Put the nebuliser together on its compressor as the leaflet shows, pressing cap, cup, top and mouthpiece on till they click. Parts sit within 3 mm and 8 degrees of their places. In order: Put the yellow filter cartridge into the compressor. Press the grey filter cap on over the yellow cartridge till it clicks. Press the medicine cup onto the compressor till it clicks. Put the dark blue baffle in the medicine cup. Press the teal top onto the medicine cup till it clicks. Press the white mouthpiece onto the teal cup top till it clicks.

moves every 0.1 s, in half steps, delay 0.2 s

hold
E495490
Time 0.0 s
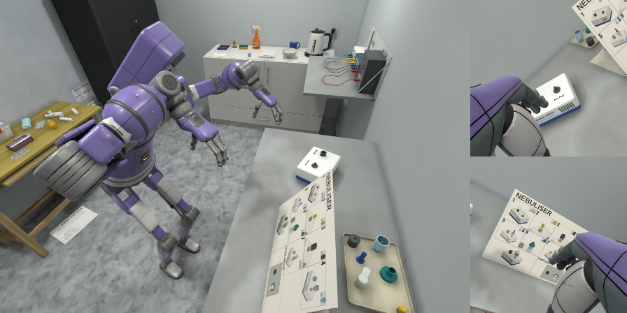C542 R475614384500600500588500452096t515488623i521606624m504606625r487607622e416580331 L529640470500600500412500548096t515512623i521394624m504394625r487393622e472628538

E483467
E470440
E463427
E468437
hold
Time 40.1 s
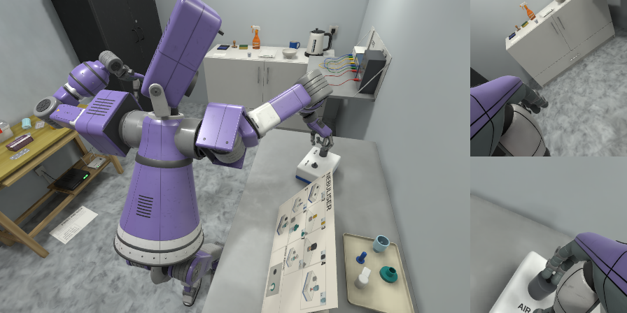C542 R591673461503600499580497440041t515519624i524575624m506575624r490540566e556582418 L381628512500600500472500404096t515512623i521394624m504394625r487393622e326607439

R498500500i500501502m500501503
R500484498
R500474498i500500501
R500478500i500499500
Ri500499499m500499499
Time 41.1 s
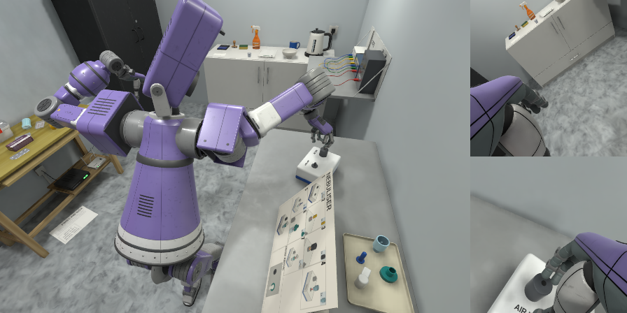C542 R591669461500600500580500440041t515519624i524575625m506575626r490540566e557579414 L382628513500600500472500404096t515512623i521394624m504394625r487393622e326607439

R521504418500516500500
R523508407500518500500
R525510397500520500500e527512416
R525512395500520500500
R525514395498522500500
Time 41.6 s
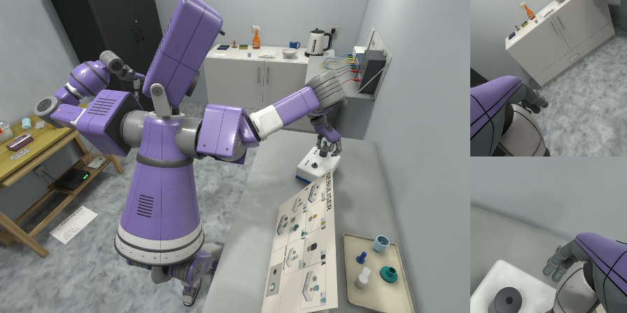C542 R596669442500600500572500430053t515513624i524581625m506581625r490540566e563579397 L382628513500600500472500404096t515512623i521394624m504394625r487393622e326607440

R526514393498522500500
R526512393498522500500
R524512393500520502500
R523512395500520500500
R525512395498522500500
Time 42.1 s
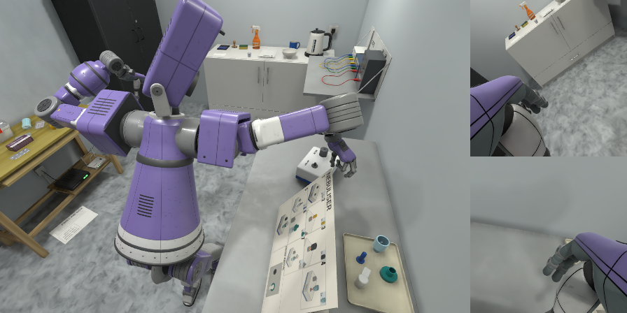C542 R602672414500600500557500418053t515513624i524581625m506581626r490540566e565583375 L382628513500600500472500404096t515512623i521394624m504394625r487393622e326608440

R526512393498522500500
R526512389498522500500
R526510393498520500500
R526510393498522500500
R524512399498520500500
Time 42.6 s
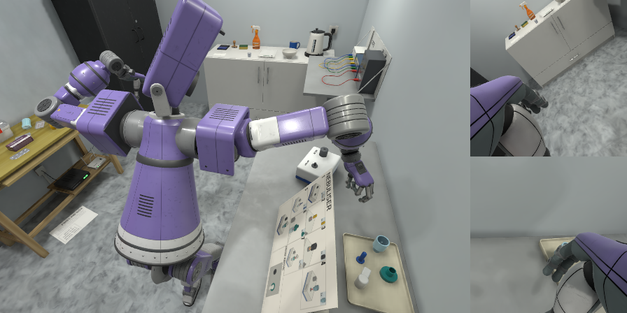C542 R609676387500600500541500409053t515513624i524581625m506581626r490540566e562576368 L382628513500600500472500404096t515512623i521394624m504394625r487393622e326607440

R524512399498520500500
R523510405500518500500
R522510413500516500500
R518512420498516500500
R514514440498512500500
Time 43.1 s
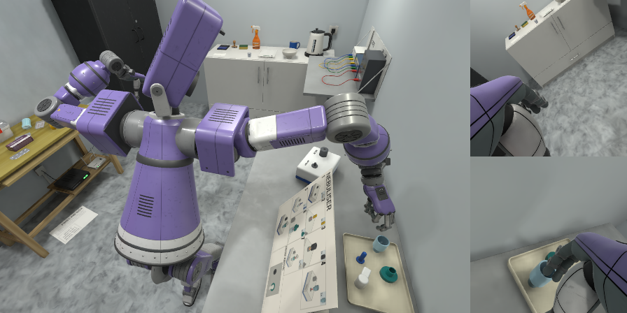C542 R615678361500600501524501403053t515513624i524581625m506581626r490540566e561577364 L382628513500600500472500404096t515512623i521394624m504394625r487393622e326607440

R510514459500508500500
R504510480
R502504492
hold
hold
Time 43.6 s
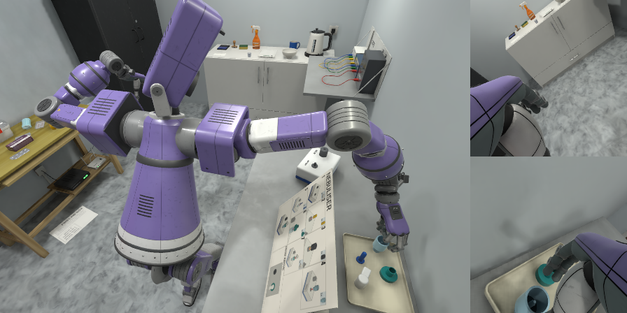C542 R618681349500600501517501401053t515513624i524581625m506581626r490540566e562580362 L382628513500600500472500404096t515512623i521394624m504394625r487393622e326607439

R500518500
R500534500t500502500i500497500m500498500
R500542502t500507500m500497499
R502536500t500502500i500498500m500498500
R500522500498500498500t500507500i500497500m500497500
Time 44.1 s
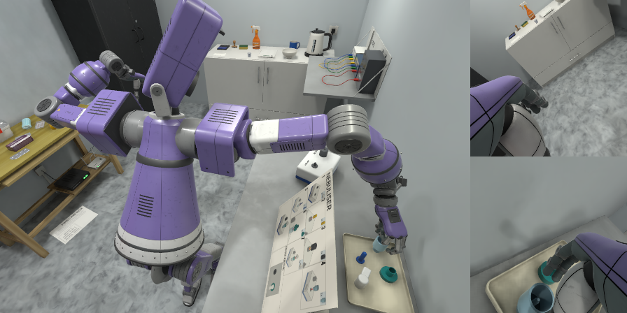C542 R618687349499600500517500401049t515515624i524579625m506579625r490540566e563584363 L382628513500600500472500404096t515512623i521394624m504394625r487393622e326607439

Rt500498500i500499500m501500500
Ri500501500
Rt500501500i500497500m500497500
Rt500504500i500495500m500495500
hold
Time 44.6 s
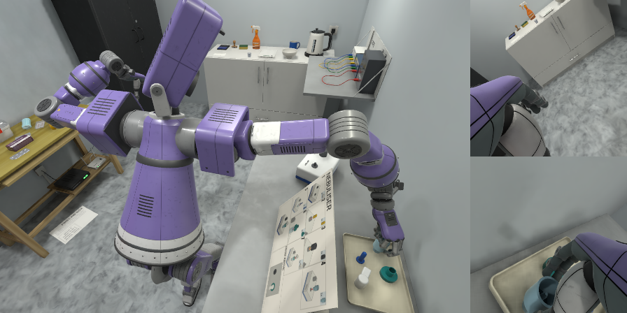C542 R618690349500600500517500401046t515516624i524578625m507577625r490540566e564586363 L382628513500600500472500404096t515512623i521394624m504394625r487393622e326607439

Rt500504500i500495500m500495500
Rt500504500i500495500m500495500
Rt500500501i500495500m500495500
Rt500503500i500498500m500499500
Rt501513497i499496498m500496498r500500498
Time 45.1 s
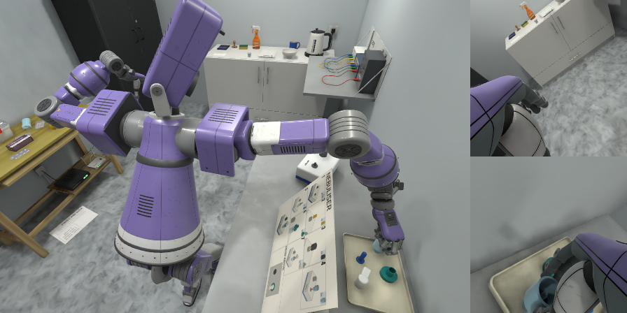C542 R618690349500600500517499401035t515520625i524570626m507570625r490540566e564586363 L382628513500600500472500404096t515512623i521394624m504394625r487393622e326607439

Rt502523494i499493498m499493497r500500497
Rt502524493i499490497m499490496
R500498500t502522494i499488497m499488496r500500497
R500480502r500500497
R498460510500498500500i498487497
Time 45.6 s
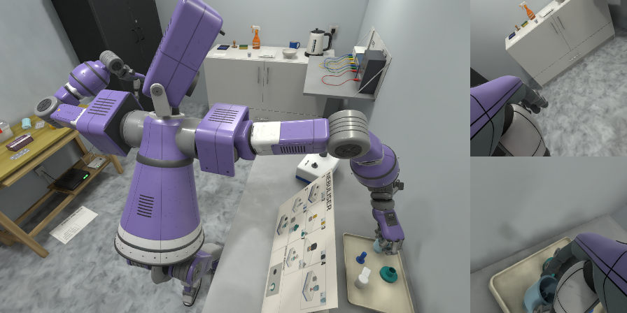C542 R618690349500600500517500401032t515523624i524570625m506571625r490541563e564586363 L382628513500600500472500404096t515512623i521394624m504394625r487393622e326607439

R489450534500492500500t501521494r500500497
R481450562500486500500
R476456581500480500500
R474462589500480502500t501522494i499488497r500501498
R475468583502480502500
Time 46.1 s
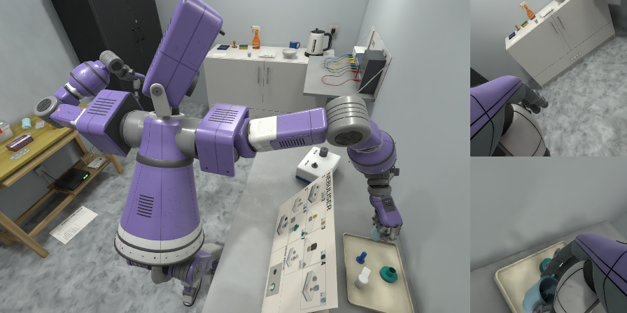C542 R614677363501600499528499404032t515523624i524570625m506570625r490541559e561575365 L382628513500600500472500404096t515512623i521394624m504394625r487393622e326607439

R479472575502482500500
R483482556502486500500r500501499e495488503
R488488538500492500500e498496500
R492492527500494500500
R493492527500494500500
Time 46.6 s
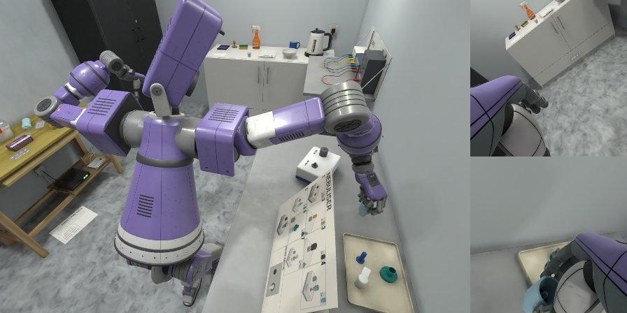C542 R610672377501600500539500408032t515523624i524570625m506570625r490542557e559570367 L382628513500600500472500404096t515512623i521394624m504394625r487393622e326607439

R488488540500490502500
R481482562500484502500
R474478580502480500500
R467476593502478500500
R462476598500476500500
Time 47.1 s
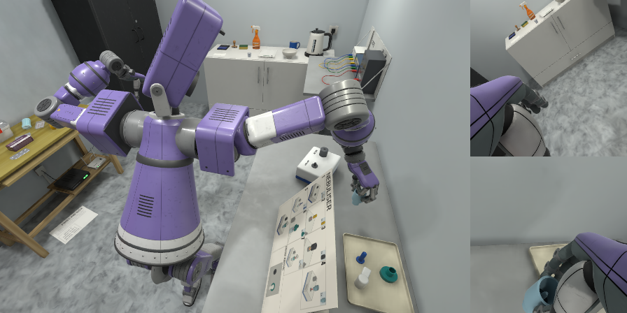C542 R606668390500600500549500413032t515523624i524570625m506570625r490542556e559569369 L382628513500600500472500404096t515512623i521394624m504394625r487393622e326607439

R462480598500474500500
R460484596500474500500
R462488588502476500500
R465492571502480500500
R473496552502486500500
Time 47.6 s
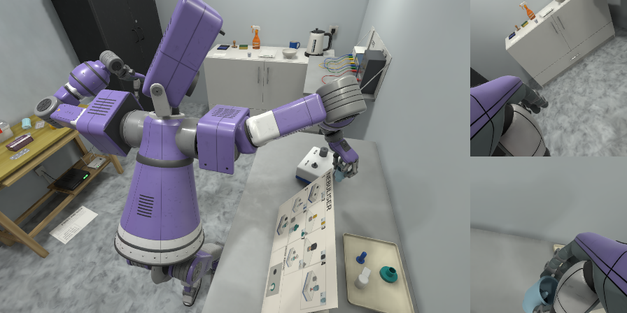C542 R596663415501600500567499426032t515523624i524570625m506570625r490542556e561570377 L382628513500600500472500404096t515512623i521394624m504394625r487393622e326607439

R481498533500490500500
R487500522500494500500
R484500527502492500500
R478500540502488502500
R469500555500484502500t500522494r499501499
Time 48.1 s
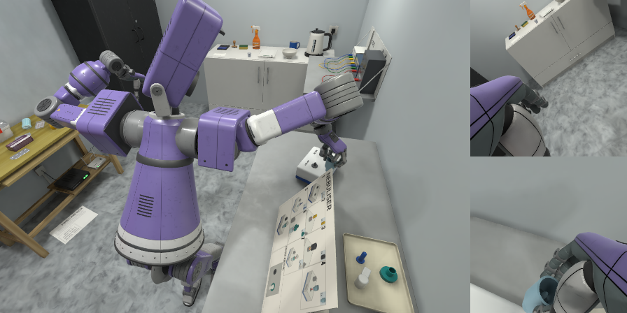C542 R590663425501600500574500432032t515523624i524570625m506570625r490542556e561570382 L382628513500600500472500404096t515512623i521394624m504394625r487393622e326607439

R463502562500482500500
R469506553500486500500
R478508538500490500500
R490508518502494500500
hold
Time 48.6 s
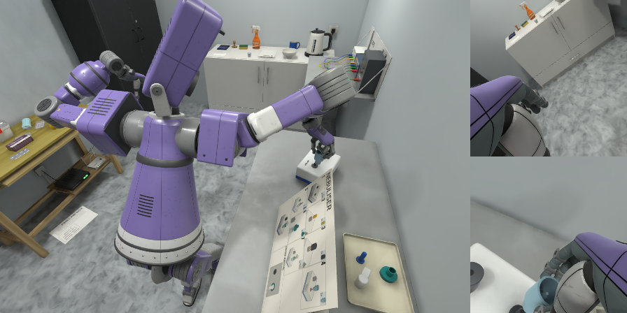C542 R583664438500600499582499442032t514523624i524569625m506570625r489543556e560570393 L382628513500600500472500404096t515512623i521394624m504394625r487393622e326607439

hold
hold
R500502502498500500500
R500504502
R500508502498500498500
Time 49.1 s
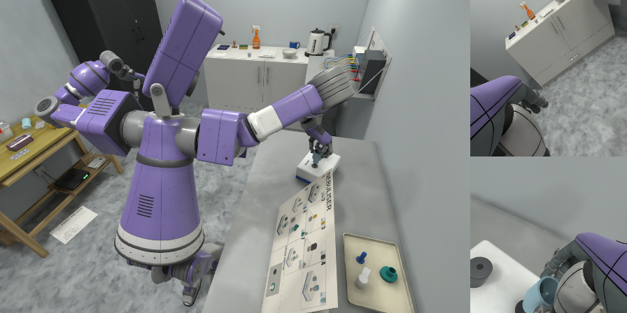C542 R582664439500600500582500443032t514523624i524569625m506570625r489543556e560570394 L382628513500600500472500404096t515512623i521394624m504394625r487393622e326607439

R500512500
R500516500
R500516500
R500518500
R500518500t502517496i498491498m501492497
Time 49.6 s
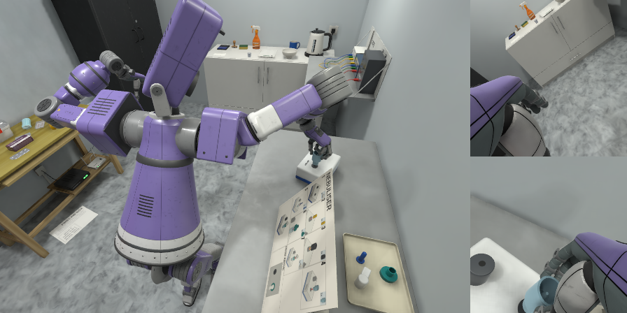C542 R582667439501600499582499443032t514523624i524569625m506570625r489543556e560572396 L382628513500600500472500404096t515512623i521394624m504394625r487393622e326607439

Rt500506499i499497499m500497499
R500502500t500499500i500501500m500501500
R500500500t500499500m499501500
R500498500t500499500i500502500m500502500
R500496500t500498500i500502500m500502500
R500492500t500495500i500505500m500505500r500499502
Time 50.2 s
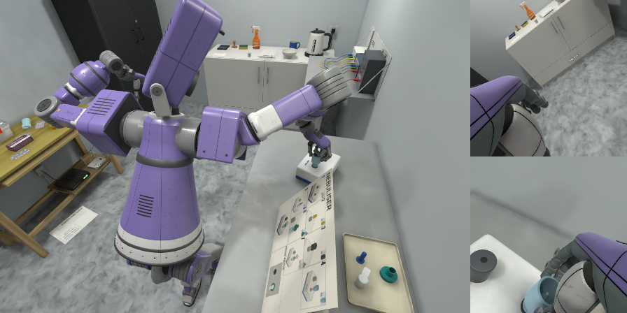C542 R582669439501600499582499443036t514520624i524571625m506572625r489543556e560573397 L382628513500600500472500404096t515512623i521394624m504394625r487393622e326607439

R500484500t501496500i500505500m500504500r500499505
R498476500t501504500i500497500m501497500r501497510
R500470500t501511500i500490500m501490500
R500472498t501504500i500499500m500499500
R502480498t501511498i499496499m500496499r500500499
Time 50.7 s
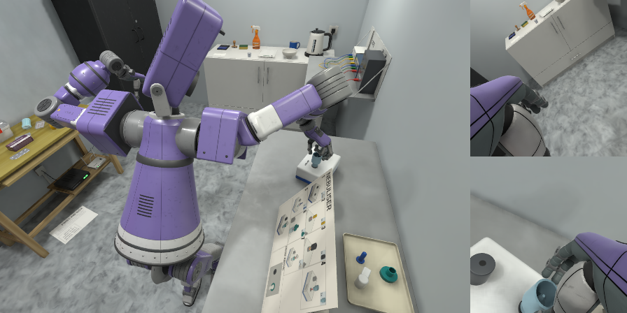C542 R582666439501600500582499443040t515519624i524574625m506574625r490541563e560570395 L382628513500600500472500404096t515512623i521394624m504394625r487393622e326607439

R502492498502500502500t500502500i500497500m500497500r500500501
R502498498i500496500m500496500r500500501
R500502498t499500501i500497501m500496501
Rt500503500i500499500m500498500
R500506500t501512497i499494499m500494498r500500497
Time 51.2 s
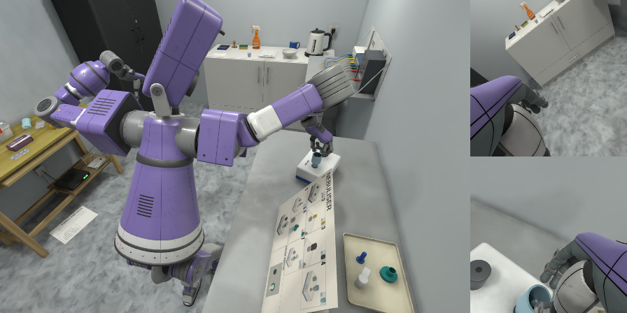C542 R583662438500600500582500443025t515527624i524567625m506567625r490540566e560569393 L382628513500600500472500404096t515512623i521394624m504394625r487393622e326607439

R500514500t500501500i500499500m500499500r499500500
R500524500t500506498i500495499m500496499r500500499
R498528500t499495501i500502500m500502501r500500502
R496530499t500496501i500502501
R496532499m500503502r500500501
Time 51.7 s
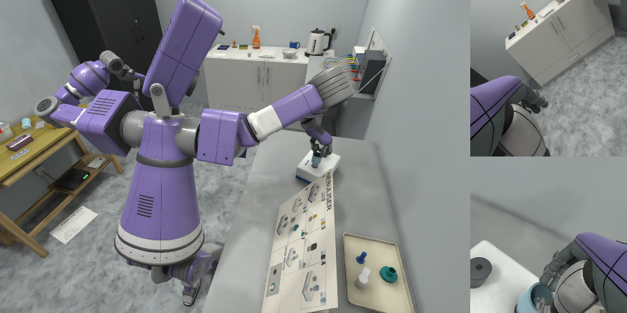C542 R583664438501600500582499443014t515533623i523562624m506562624r490540565e560571394 L382628512500600500472500404096t515512623i521394624m504394625r487393622e326607440

Rt500497501i501504501
R498518500t501505499i500499500m500499500r500500498
R498506502t501512497i500496499m500495499r500500497
R498496502t501513496
R500486502t499489502i501506502m500507502r500500501
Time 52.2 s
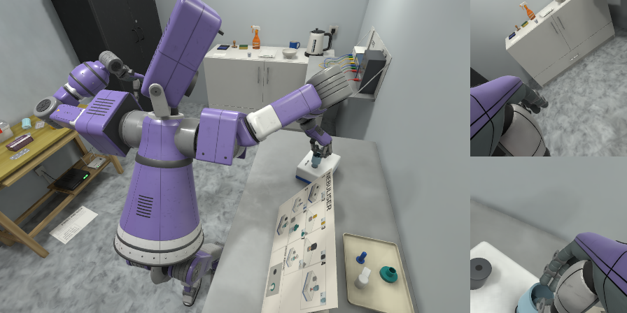C542 R583665438502600500582498443013t515534623i523563624m506562624r490540565e560571394 L382628512500600500472500404096t515512623i521394624m504394625r487393622e326608440

R500478500t499482503i501510502m500511502
R500478498i500508502r500500502
R500488498t500493501i500503500
R500496500m500501500
hold
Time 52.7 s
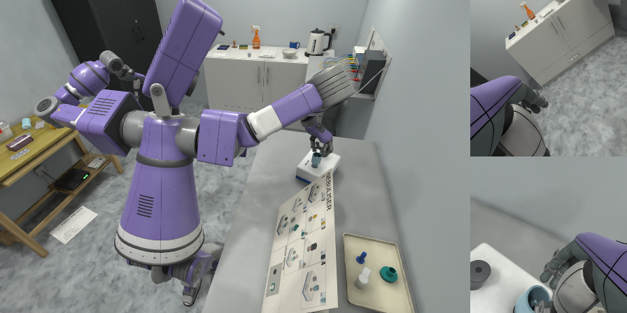C542 R582661438500600500582500443029t515525624i524569626m506569625r490540566e559569392 L382628513500600500472500404096t515512623i521394624m504394625r487393622e326607439

hold
R506496483500506500500t500501500i500499500m500498500
R513490464500514500500t501506499i500498499
R522492439500524500500t500501500i500499500
R528496420500530500500t501507499i500497500m500498499
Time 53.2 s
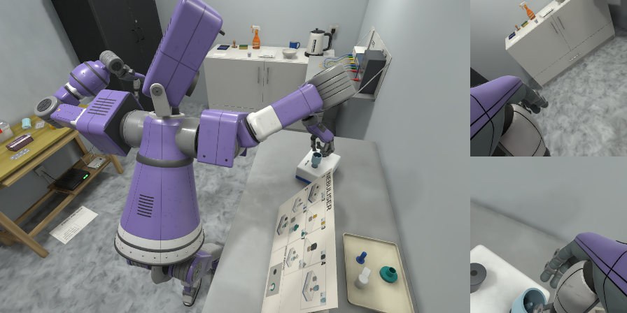C542 R584660435500600500580500440027t515526624i524568625m506568625r490540566e560569389 L382628513500600500472500404096t515512623i521394624m504394625r487393622e326607440

R533500407498536500500t500498501i500500501m500500501
R536500401498538500500
R537500395498540500500m500501500
R535502395500540500500
R535504395500540500500
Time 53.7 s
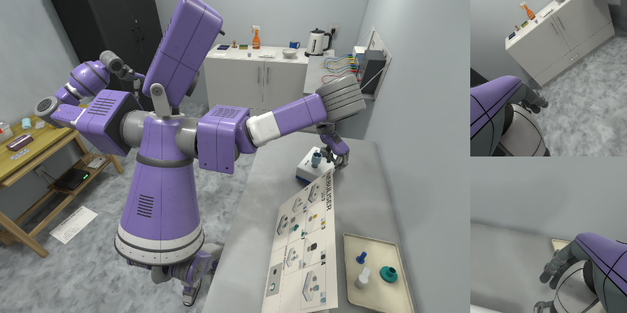C542 R592659411500600500557500418026t515526625i524567626m506568626r490540566e560569373 L382628513500600500472500404096t515512623i521394624m504394625r487393622e326608440

R533508397498538500500
R529512396498540500500
R523518395498540500500
R517524393498540500500
R513528396498538500500
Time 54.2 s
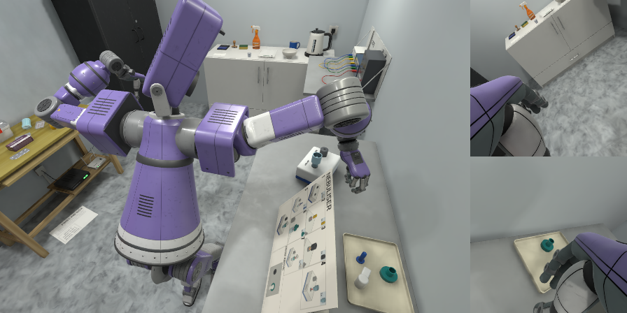C542 R600662384500600500525500403027t515526625i524568626m506568625r490540566e557567364 L382628513500600500472500404096t515512623i521394624m504394625r487393622e326607440

R508532410498534500500
R503532423500530500500
R499526443500522500500
R499518463498514500500
R497514473498510500500
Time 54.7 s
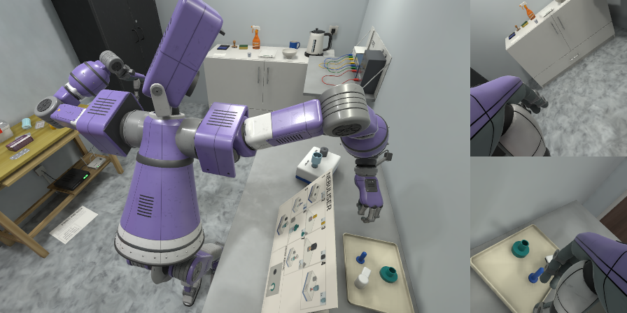C542 R602670362500600500496500400027t515526625i524568626m506568625r490540566e557569361 L382628513500600500472500404096t515512623i521394624m504394625r487393622e326607440

R497514473498510500500
R496524460500514500500
R495534444500520500500
R495542432500526500500
R493542431500526500500
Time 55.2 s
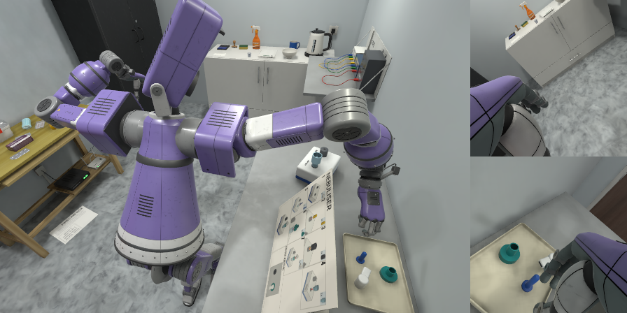C542 R601675352500600500484500401027t515526625i524568626m506568625r490540566e558572360 L382628513500600500472500404096t515512623i521394624m504394625r487393622e326607439

R493538444500520500500
R495530464500514500500
R497518483
R501506494
hold
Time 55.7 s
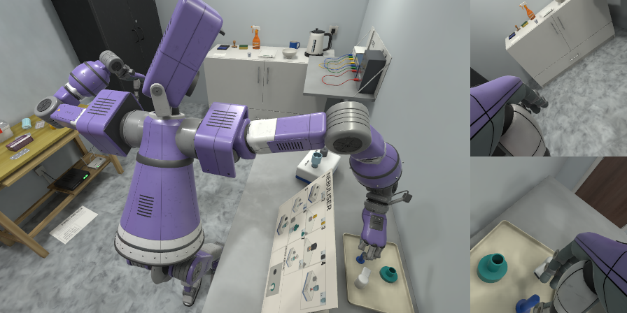C542 R600684340500600500468500405027t515526625i524568626m506568625r490540566e560579358 L382628513500600500472500404096t515512623i521394624m504394625r487393622e326607439

hold
R500514500
R500528500t500502500i500498500m500498501
R500532500t500505499m500499500
R500528500t500509498i499495499m500497499r500500499
R498518500t500502500i500498500m500499500r500500501
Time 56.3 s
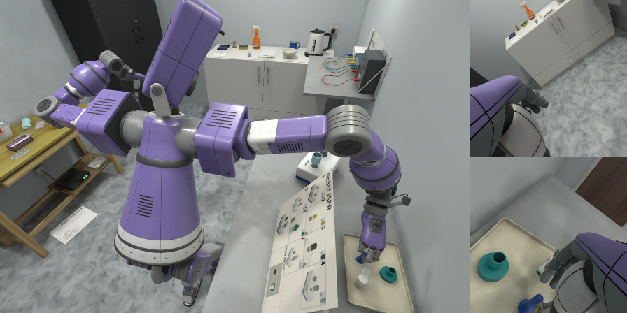C542 R600688340499600500468500405025t515527625i524567626m506567625r490540566e562582358 L382628513500600500472500404096t515512623i521394624m504394625r487393622e326607439

Rt500498501i500501500
Rt500496501i500502500m500500501r500500501
Rt500501500i500497500m500498500
Rt500506500i500495500m500495500
Rt500505500m500495500
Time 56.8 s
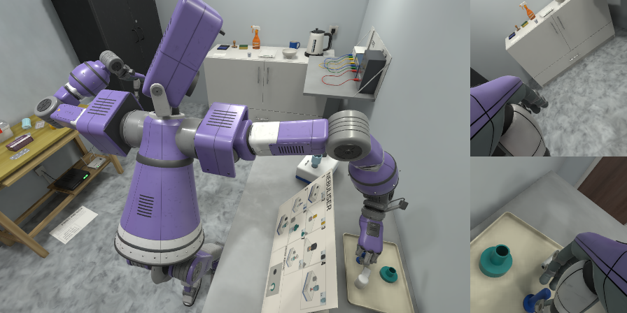C542 R600691340500600500468500405021t515529625i523565625m506566625r490540566e562584359 L382628513500600500472500404096t515512623i521394624m504394625r487393622e326607439

Rt500505500i500495500m500495500
Rt500505500i500495500m500495500
Rt500505500i500495500m500495500
Rt500500499i500499500m500495500
Rt500505498i500497499m500498499r500500499
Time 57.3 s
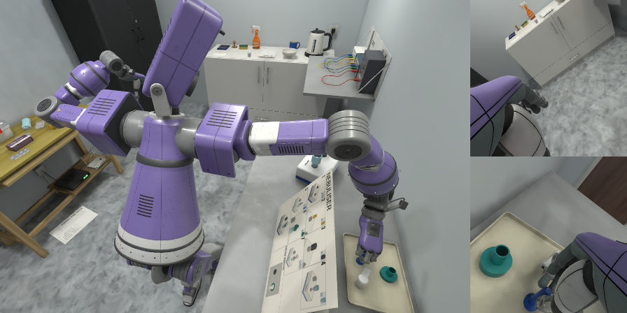C542 R600691340500600500468500405008t515535625i524558626m506559626r490540566e562584359 L382628513500600500472500404096t515512623i521394624m504394625r487393622e326607439

Rt501511496i499495498m500497497r500500497
Rt501513496
R502496500t501511497m500496498r500500497
R502478502i499495498r500500497
R500460510500498498500i499494498r500500497
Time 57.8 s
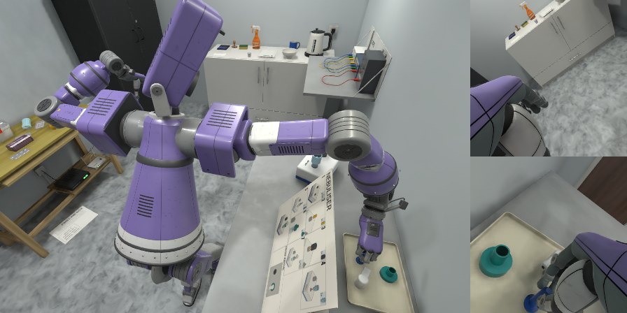C542 R600691340500600500468500405006t515537624i524557626m506558625r490540564e562584359 L382628513500600500472500404096t515512623i521394624m504394625r487393622e326607439

R500448533500490500500t501510497m500495498r500500497
R500444559500482500500r500501497
R501448578500476500500t501511497i498494498e485462503
R501450588500472500500t501512496m499494497r500501497
R501452594500470500500t501513495i498493497m499493497
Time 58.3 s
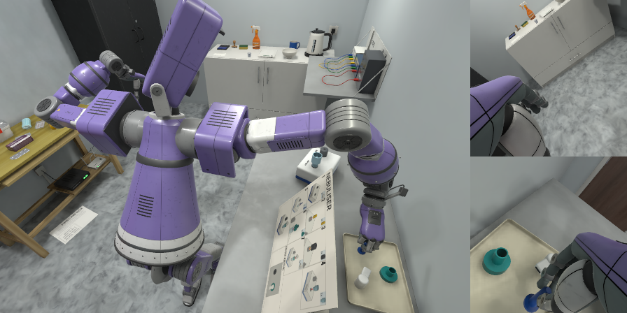C542 R600679349500600500477500403006t515537624i524557626m507558625r490541559e559574359 L382628513500600500472500404096t515512623i521394624m504394625r487393622e326607439

R501454596500470500500t502514495r500501498
R502454600500468500500
R502456600500468500500r500501499
R500458600500468500500
R498460600500468502500
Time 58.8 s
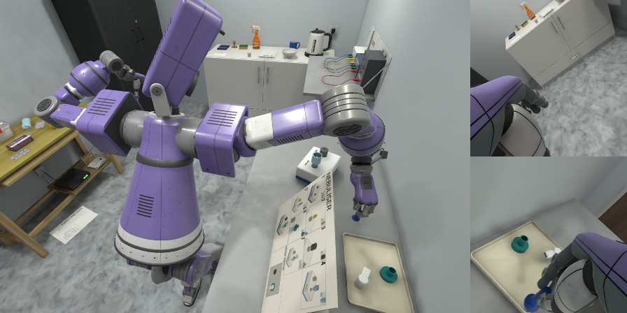C542 R600667374501600500504499400005t515537624i524557625m506558625r490542556e557568364 L382628513500600500472500404096t515512623i521394624m504394625r487393622e326607439

R494460603502466502500
R489464604502466500500
R485468603502464500500
R479472602500462500500
R475478593500464500500
